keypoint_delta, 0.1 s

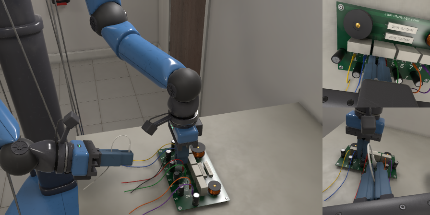R -79 531 530, 93 27 26, 35 -38 -86, 5. L 52 610 610, 1 100 0, 23 0 -97, 5. Camera 1502, 0 59 81, 100 0 0

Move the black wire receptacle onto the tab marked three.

R500500500502498496498501504 L498504500499500505501500495
